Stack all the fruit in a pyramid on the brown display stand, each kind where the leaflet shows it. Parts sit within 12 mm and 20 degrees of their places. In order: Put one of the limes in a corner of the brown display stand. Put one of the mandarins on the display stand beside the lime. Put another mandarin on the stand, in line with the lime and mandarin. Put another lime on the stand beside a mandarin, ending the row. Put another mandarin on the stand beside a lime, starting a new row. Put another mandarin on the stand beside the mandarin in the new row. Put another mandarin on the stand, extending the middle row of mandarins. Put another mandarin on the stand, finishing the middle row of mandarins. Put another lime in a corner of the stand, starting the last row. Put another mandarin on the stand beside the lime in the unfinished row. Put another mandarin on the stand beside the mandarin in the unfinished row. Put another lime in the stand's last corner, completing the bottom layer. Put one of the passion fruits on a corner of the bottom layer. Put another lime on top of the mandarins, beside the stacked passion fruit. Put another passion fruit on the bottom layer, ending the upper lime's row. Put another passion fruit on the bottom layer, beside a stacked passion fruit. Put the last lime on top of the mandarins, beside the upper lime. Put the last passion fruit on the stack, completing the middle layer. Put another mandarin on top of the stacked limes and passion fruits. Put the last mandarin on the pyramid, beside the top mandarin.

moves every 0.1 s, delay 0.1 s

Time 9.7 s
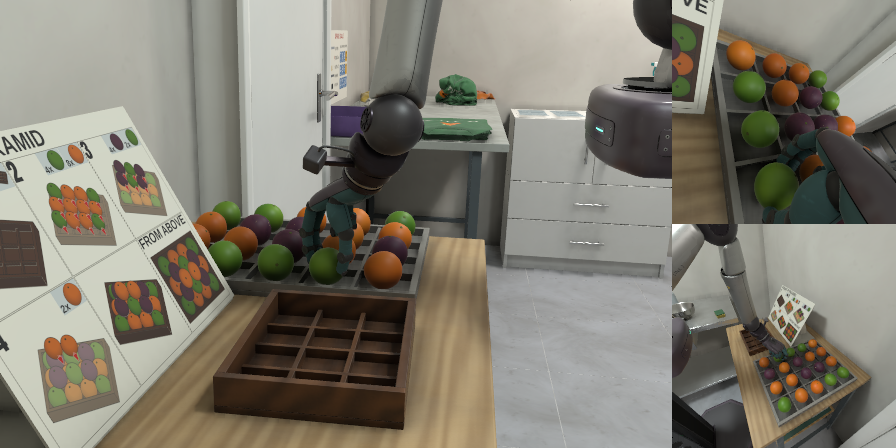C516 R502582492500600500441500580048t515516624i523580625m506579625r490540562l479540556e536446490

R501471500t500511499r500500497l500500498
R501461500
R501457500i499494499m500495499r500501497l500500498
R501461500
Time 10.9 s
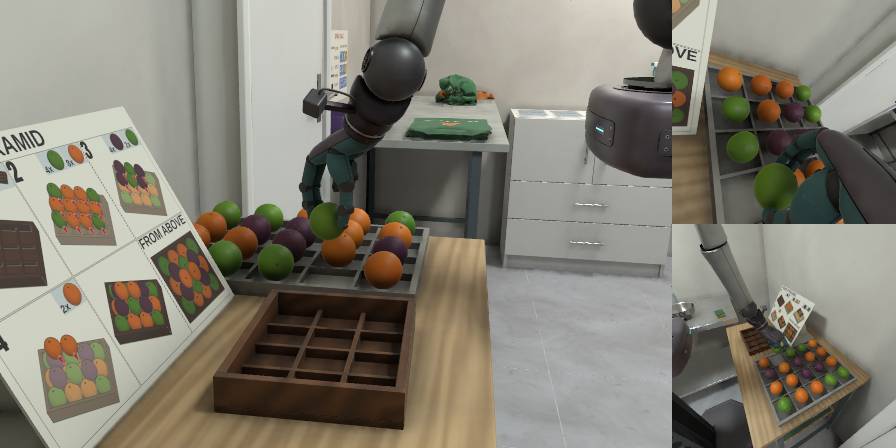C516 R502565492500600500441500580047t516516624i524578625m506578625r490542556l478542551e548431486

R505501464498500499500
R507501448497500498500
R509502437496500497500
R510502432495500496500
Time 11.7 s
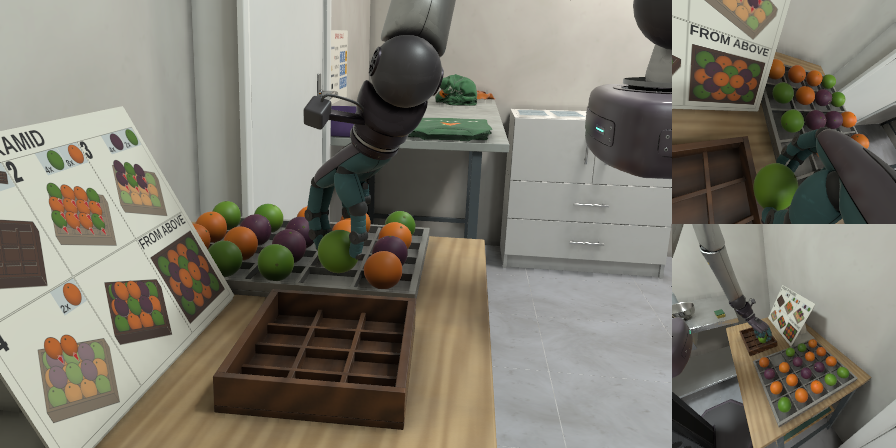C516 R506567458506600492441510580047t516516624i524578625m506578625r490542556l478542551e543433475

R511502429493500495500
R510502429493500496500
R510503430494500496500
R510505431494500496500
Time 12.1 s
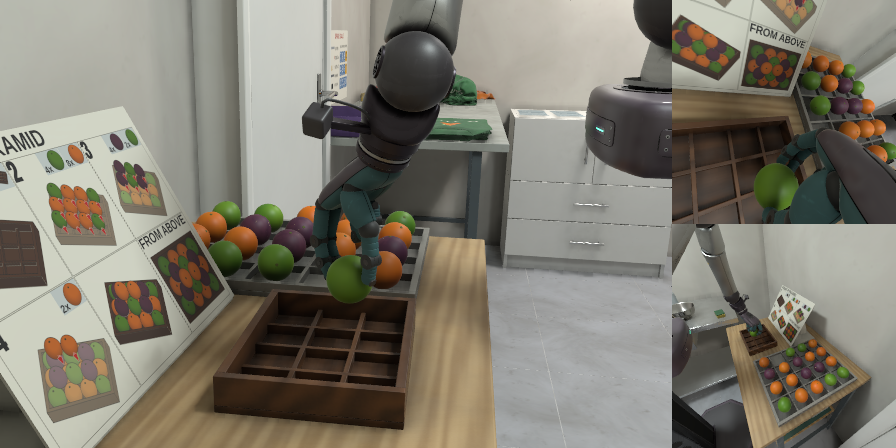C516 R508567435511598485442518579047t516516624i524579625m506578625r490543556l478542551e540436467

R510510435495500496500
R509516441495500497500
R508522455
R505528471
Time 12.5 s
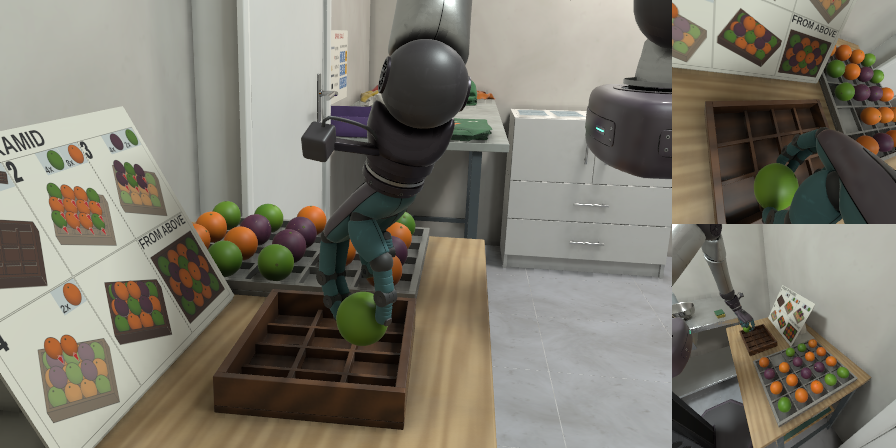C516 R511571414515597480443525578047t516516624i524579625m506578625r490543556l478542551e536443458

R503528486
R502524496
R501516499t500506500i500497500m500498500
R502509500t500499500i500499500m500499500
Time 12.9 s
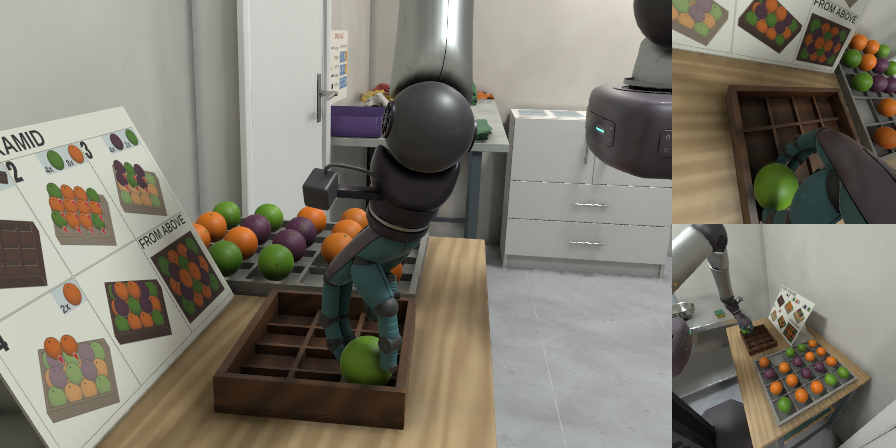C516 R512580409515597479443526578047t515516624i524579625m506578625r490543556l478542551e532451451

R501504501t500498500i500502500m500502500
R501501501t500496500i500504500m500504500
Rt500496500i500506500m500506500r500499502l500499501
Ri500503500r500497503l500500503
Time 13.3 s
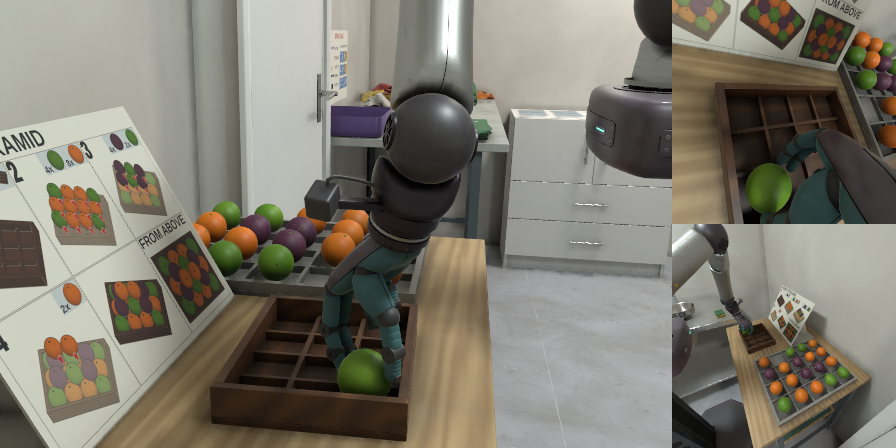C516 R512581409515597479443526578055t515510625i524581625m506581625r490543556l478542551e531453451

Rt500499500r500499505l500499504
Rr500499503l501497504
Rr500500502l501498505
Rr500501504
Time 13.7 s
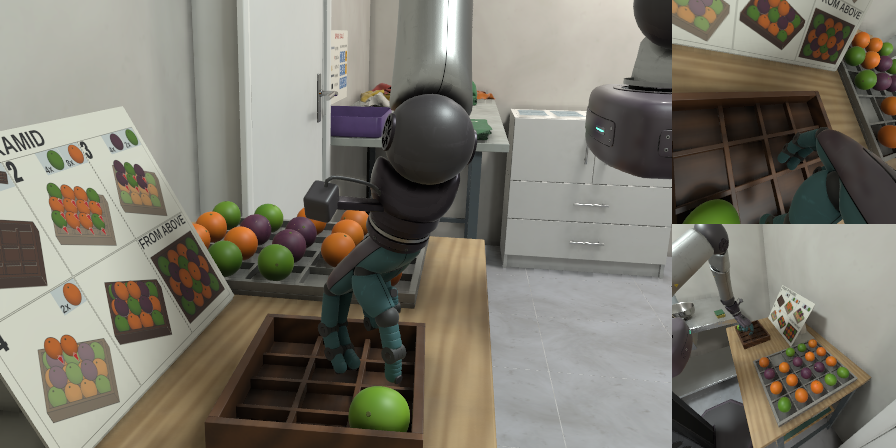C516 R512582409515597479443526578059t515509625i524584625m506584625r490541561l478539556e531453451

Rt500498500i500503500m500503500r500501504
R501491502r500500502l501500502
R501479503t500498500m500503500r500499501
R503469516501500500500r500499501
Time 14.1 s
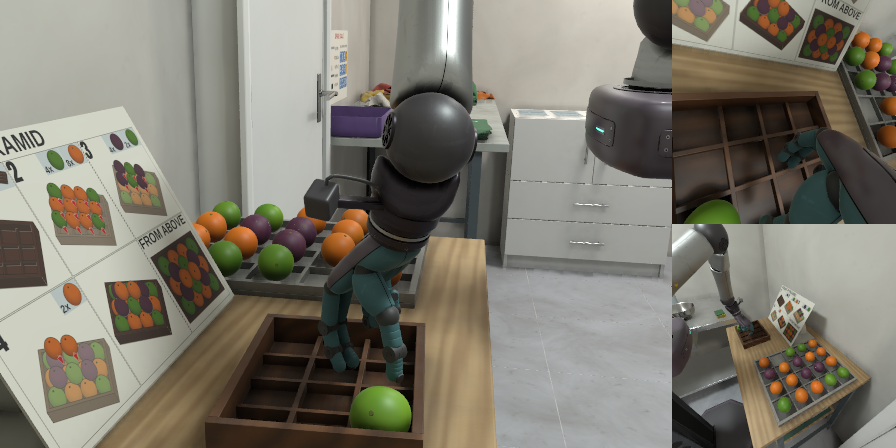C516 R512581409515597479443526578063t515508625i524586625m507586625r490541564l479539559e531453451

R505467533502501501500
R507473551503502502500r500499501
R509481562504502503500
R509489567505503503500r500500501
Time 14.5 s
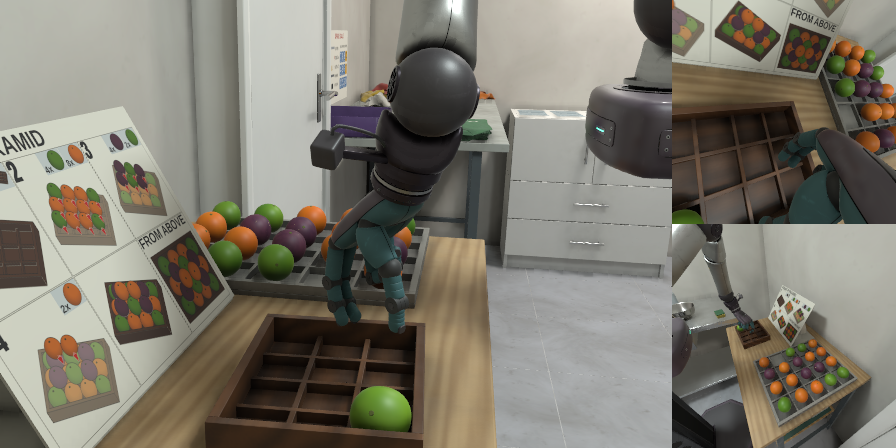C516 R513571419514597481443523579064t515507625i524586625m507587625r490540565l479539560e535444457

R510493569506503504500
R509495570506503504500
R510496570507503504500
R510496570507503504500
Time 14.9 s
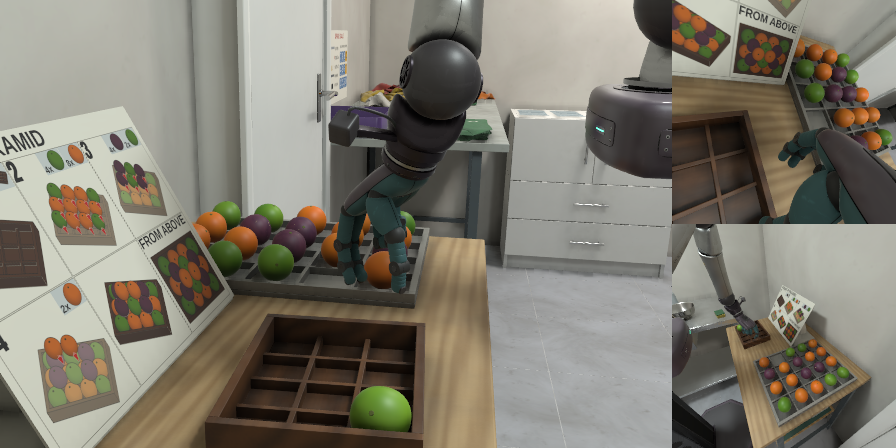C516 R515569441509599487445516582064t515507625i524586625m507587625r490540566l479539560e540436465

R510497569507504504500
R510496569506504504500
R510497569506504504500
R509498568506503504500
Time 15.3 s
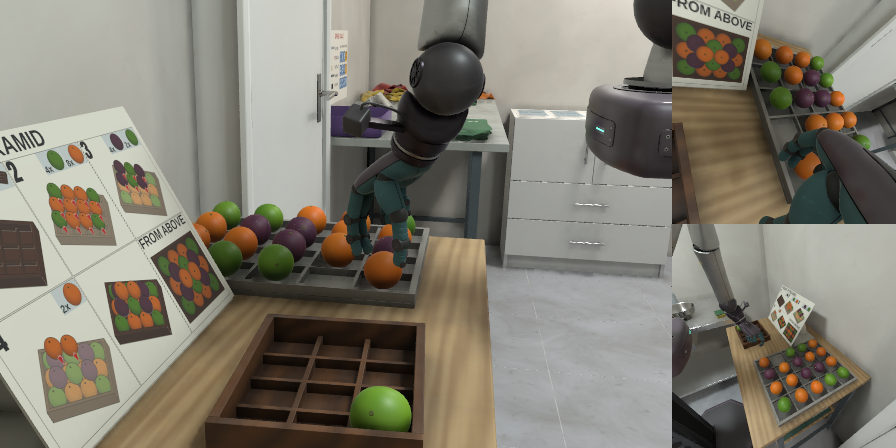C516 R518568463504600493448508585064t515507625i524586625m507587625r490540566l479539560e544432471

R509501566505502503500
R508504556504502503500e501503524
R507508543503502502500e496508521
R505508526
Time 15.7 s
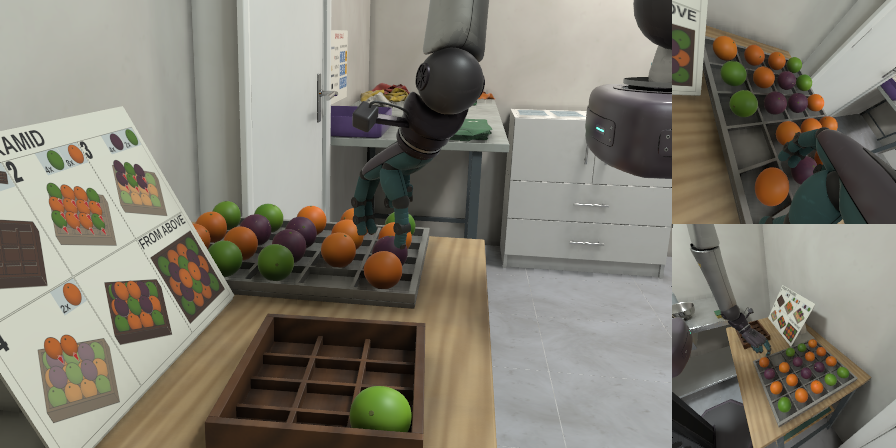C516 R520569483501600498450502587064t515507625i524586625m507587625r490540566l479539560e546431478

R503506513
hold
hold
hold
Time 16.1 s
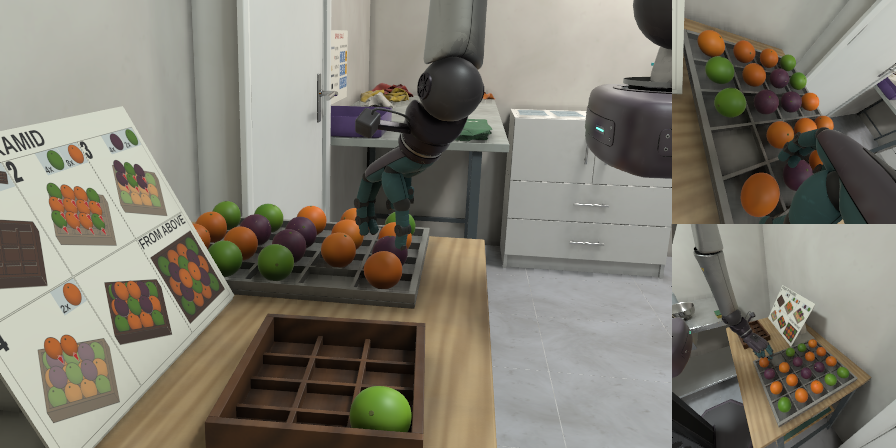C516 R521571488500600500451500587064t515507625i524586625m507587625r490540566l479539560e545433482

R501510500
R501520500
R501528500
R500528501t500505500i500496500m500495500
R501522500t500504500i500497500m500498500
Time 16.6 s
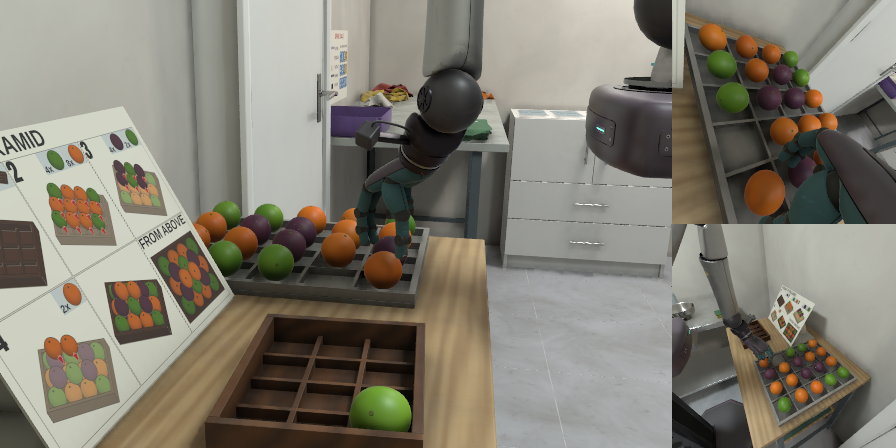C516 R521574488500600500451500587064t515507625i524586625m507587625r490540566l479539560e541438483

R502516500t500504500i500496500m500496500
R501509500t500503500i500497500
R501504501t500499500i500499500m500499500
Rt500504500i499498500m500498500r500500499l500500499
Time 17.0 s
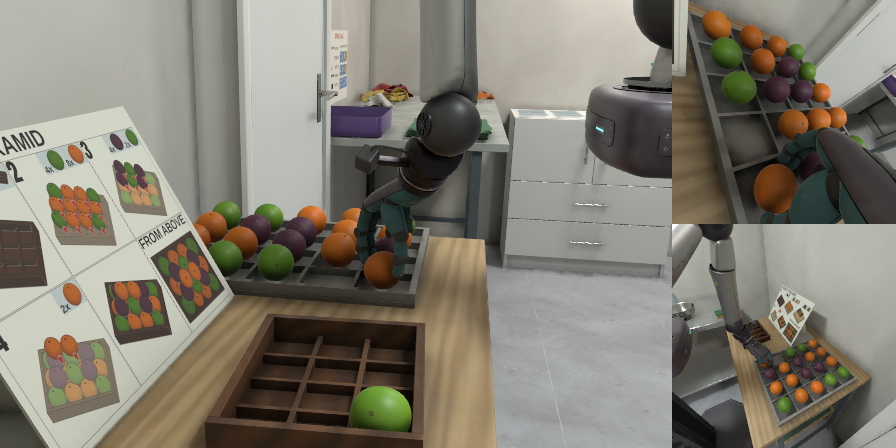C516 R521582488500600500451500587056t515511625i524582625m506583625r490540566l479539560e536444483

Rt500505500i500494500m500494500r500499500l500500499
Rt500511500i500488500m500488500r500500501l500501500
Rt500501500i500499500m499500500r500500501l500500501
Rt500506499i499500500m500501499r500501499l500500499
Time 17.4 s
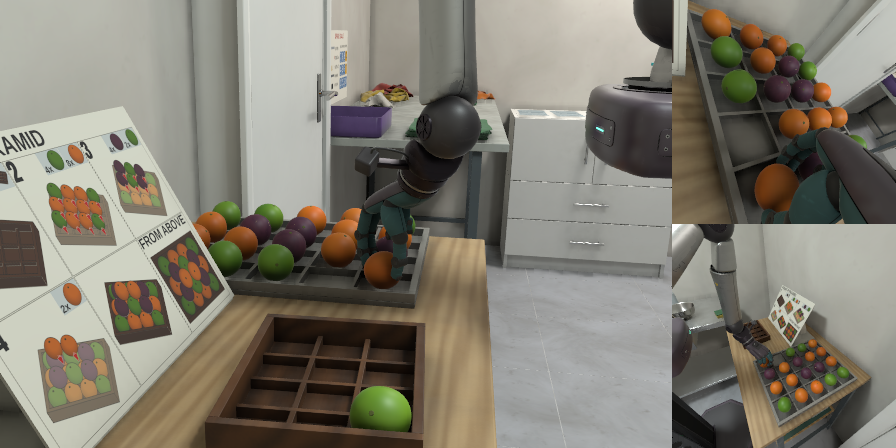C516 R521582488500600500451500587049t515514625i524578625m507578626r490540566l479539559e536445483

Rt501512498i499500499m500500498r500500497l500500497
Ri499496500m500496499l501500497
R501498501t501511499i500492499m500493499r500500497l501501497
R501492500r500500497
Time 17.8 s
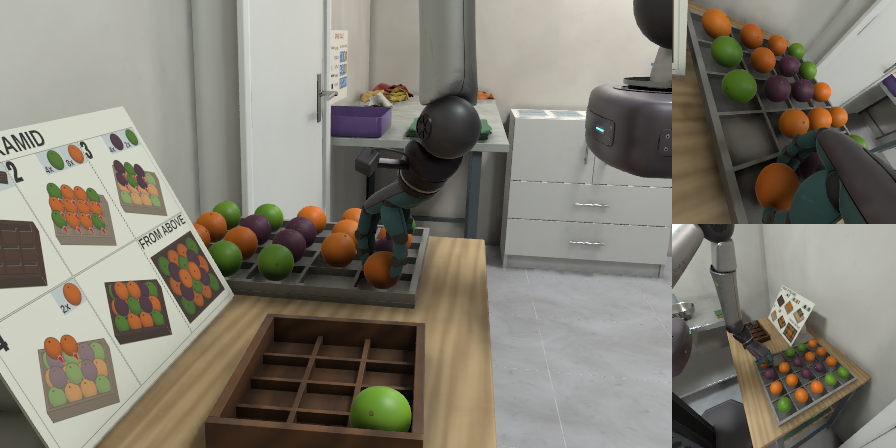C516 R521582488500600500451500587048t516517624i524580625m506580625r490540564l479539557e536445483

R501484500t500510499m500493499r500500497l500500498
R501471500r500500497l500500498
R501461501
R501458501t501512498m500495499r500501497l500501498
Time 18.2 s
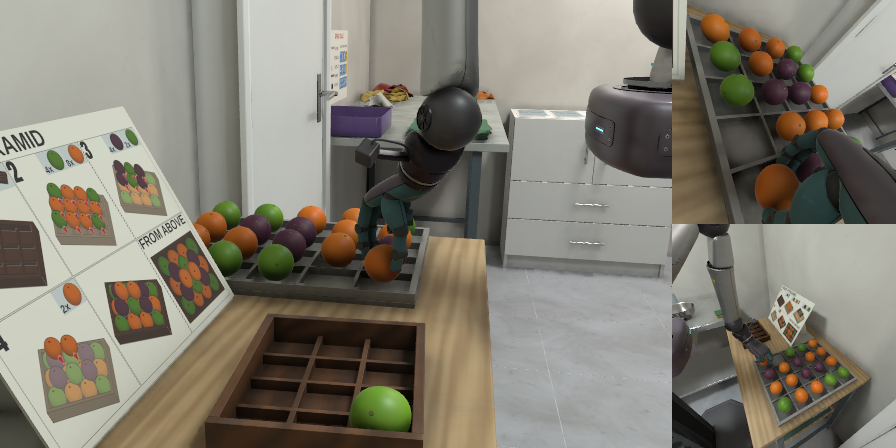C516 R521578488500600500451500587047t515516624i524578625m506578625r490540561l479540555e538441483

R501461500
R501473500
Rr500501498l500501498
hold
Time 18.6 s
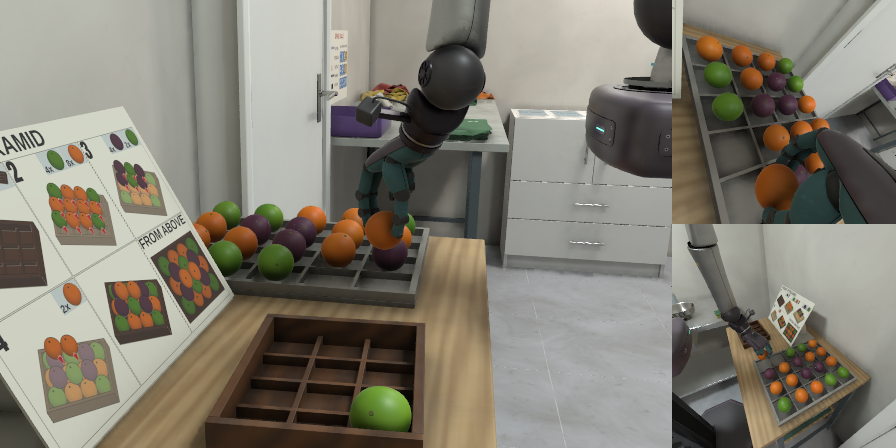C516 R521566488500600500451500587047t515516624i524578625m506578625r490541558l478541553e549429481

hold
Rr499501499
hold
R501500493
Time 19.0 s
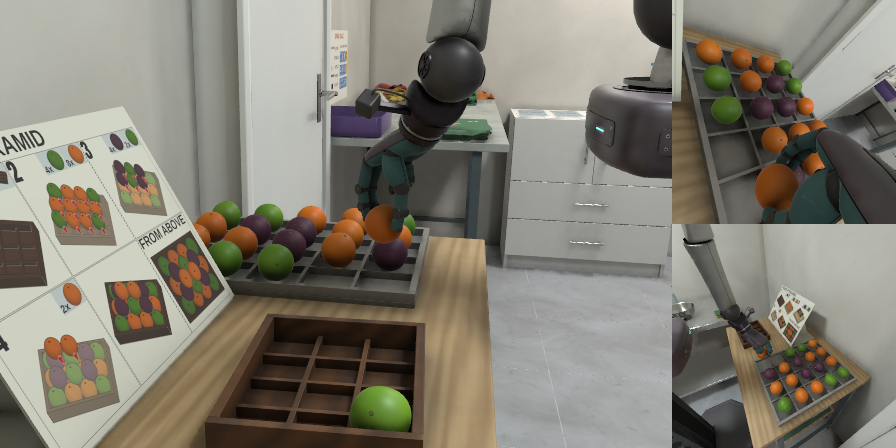C516 R521565488500600500451500587047t515516624i524578625m506578625r490542556l478542551e550428480

R500500481499500500500
R499501464498500499500
R497502448497499498500e491506481
R497502436497499498500e489508477
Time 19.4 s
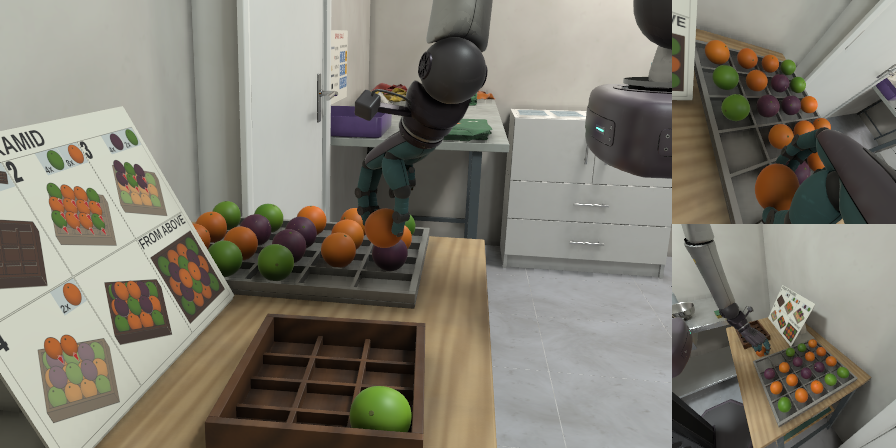C516 R521565481501600499451501587047t515516624i524578625m506578625r490542556l478542551e549428478

R497503430496500498500
R497503428495500497500
R497503428495500497500
R497503428494500497500
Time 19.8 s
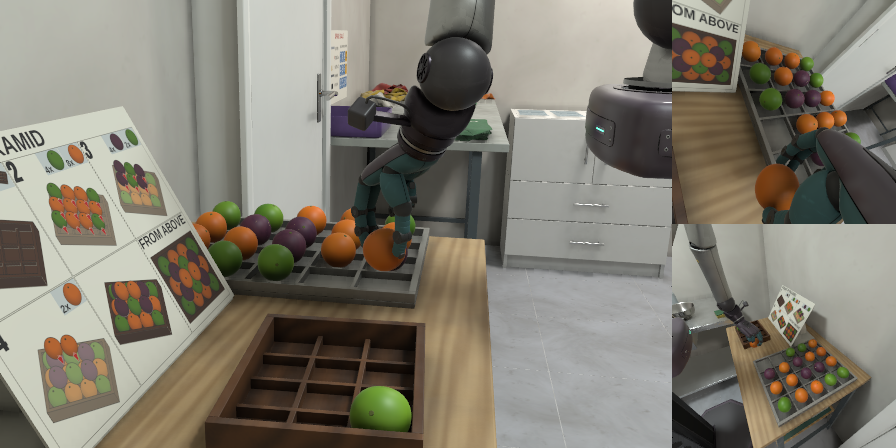C516 R519566459503600495451506587047t515516624i524578625m506578625r490542556l478542551e545431471

R497503428494500497500
R497503428494500497500
R497503428495500497500
R497503429495500497500
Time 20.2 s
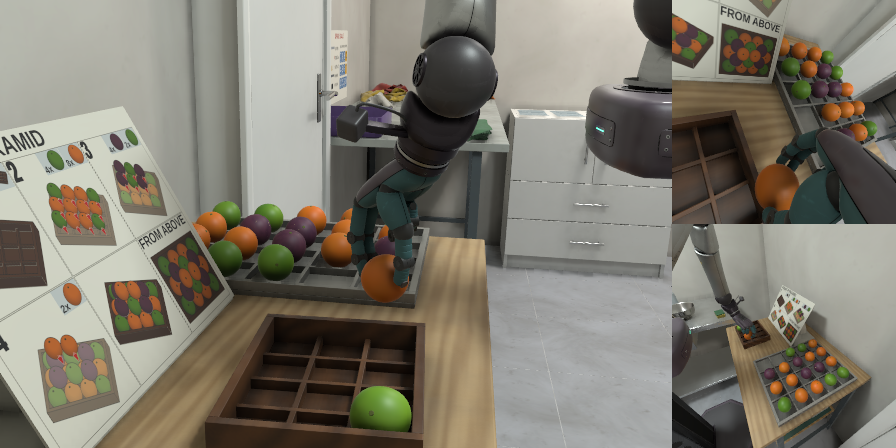C516 R517567436506599489451513586047t515516624i524578625m506578625r490542556l478542551e541435462

R497505429495500497500
R497509433495500498500
R498516440496500498500
R498522453497500499500
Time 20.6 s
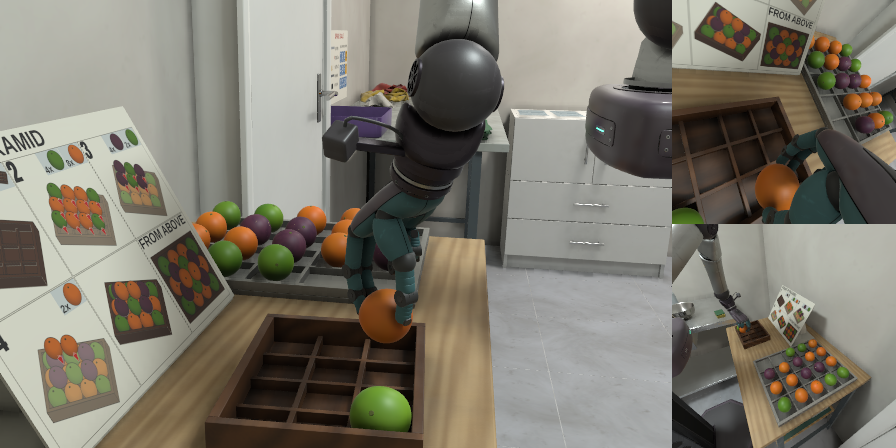C516 R516570413509598484451519585047t515516624i524578625m506578625r490542556l478542551e537442453

R499528470
R500528485
R501524495
R501517500t501506500i499497500m500497500
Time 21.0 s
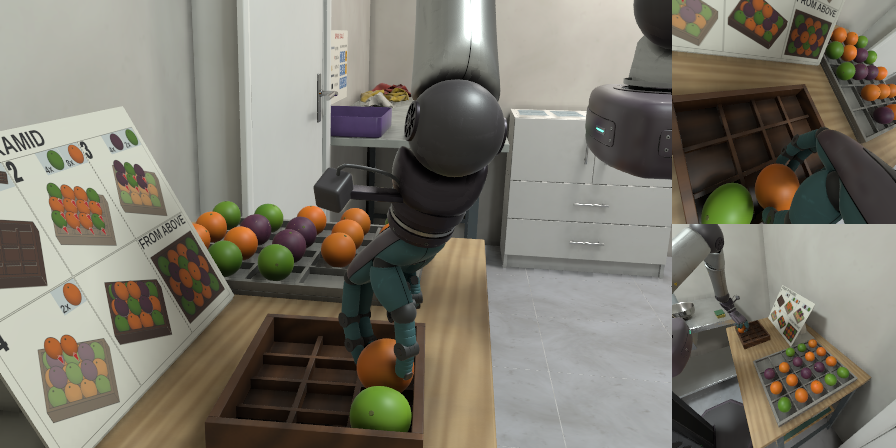C516 R516578403510598482452521585047t515516624i524578625m506578625r490542556l478542551e533452445

R501510501t501500500i500499500m500499500
Rt500498500i500502500m500502500
Rt500496500i500504500m500504500
Rt499495500i500506500m500506500r500499502l500499501
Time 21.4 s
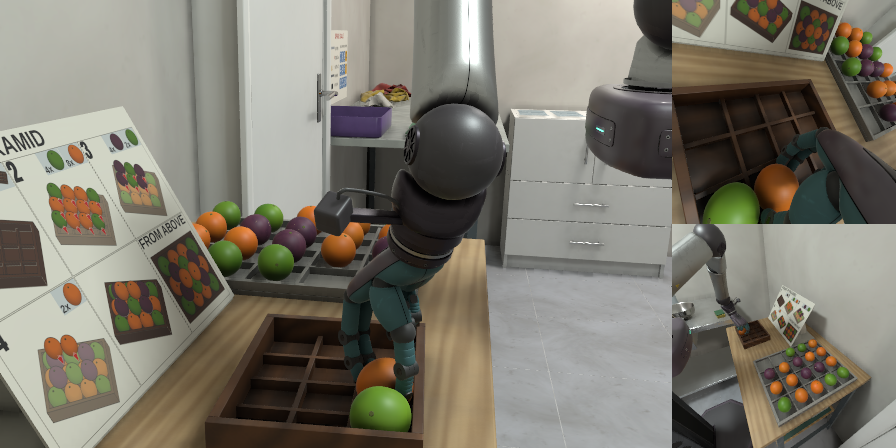C516 R515582403510598482452521585051t516514624i524579625m506580625r490542556l478542551e532455443

Ri500504500m500504500r501497503l501497503
Rm500501500r500499506l500499504
Rr500499504l500499503
R501497501r500500503l500501504
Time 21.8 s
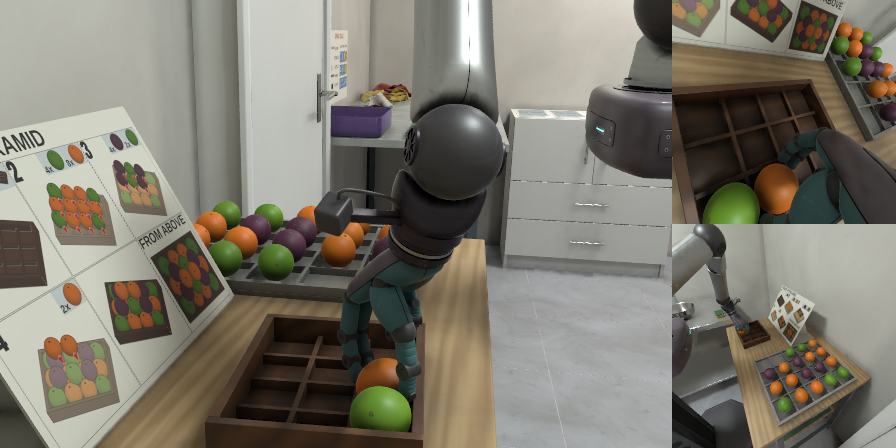C516 R515582403510598482452521585059t515509624i524584625m506584625r490540560l478540554e532455443

R501486501r500500502l501499504
R501473505t500497500i500503500m500503500r500500502l501499504
R499465521r500500502
R498465540501500501500t500498500m500503500r500500502
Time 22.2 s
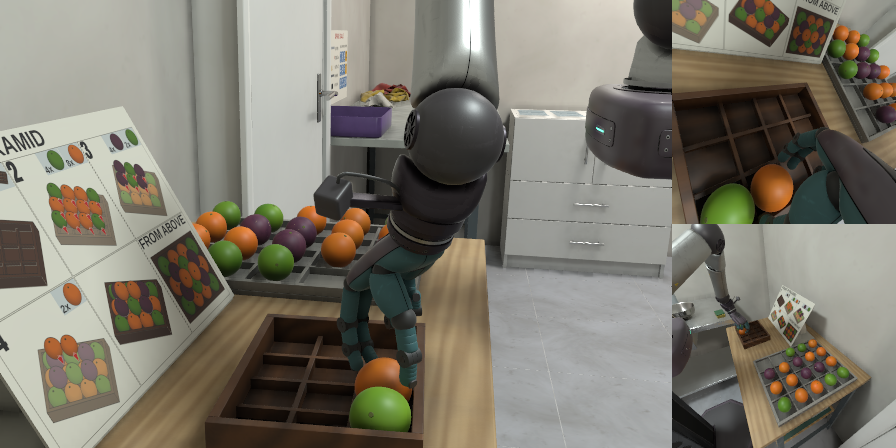C516 R515577403510598482452521585062t515508624i524586625m506585625r490540563l479539559e533453444

R495474559502500501500r500500502
R495483568503500502500
R494492573504500502500
R494496574504500502500
